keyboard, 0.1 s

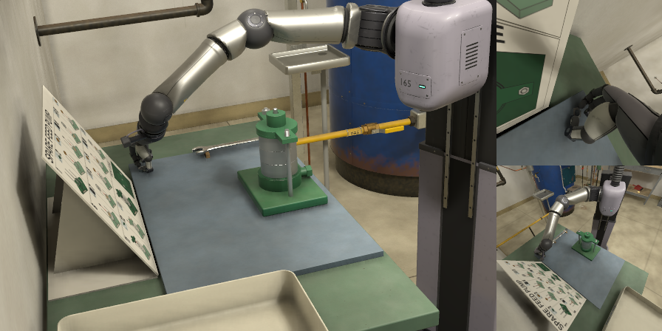R -303 646 1451, 0 100 0, -57 0 82, 9, tips 14 24 89, 15 55 90, 5 37 62, -9 34 55. Base. Camera 658, -3 41 91, 100 8 0

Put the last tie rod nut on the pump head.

> z6
